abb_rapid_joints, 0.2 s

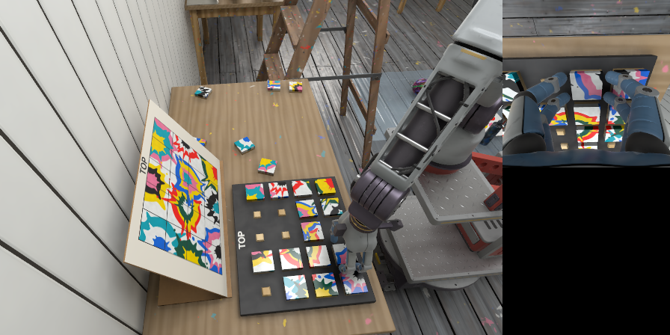R joints -38 28 124 1 28 -53, 644 276 41, 1 1 -100, 0 100 1, 57, tips 18 -36 146, 18 36 146, -18 36 146, -18 -36 147. Torso joints 386. Camera 896 555 746, -5 -62 -78, -100 9 -1
MoveAbsJ [-37.8,27.5,124.1,0.7,27.7,-53.0], vmax, fine, tool0;
g_MoveTo 56.6;
Set_thumb [18.5,-36.1,146.3];
Set_index [18.4,36.5,146.5];
Set_middle [-18.4,36.2,146.2];
Set_ring [-18.4,-35.8,146.8];
Set_torso [386.2];

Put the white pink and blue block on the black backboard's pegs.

MoveAbsJ [-37.3,25.3,124.4,0.3,29.8,-53.2], vmax, fine, tool0;
g_MoveTo 61.1;
Set_thumb [18.5,-37.2,146.3];
Set_index [18.4,38.5,146.5];
Set_middle [-18.4,39.2,146.2];
Set_ring [-18.4,-37.5,146.8];
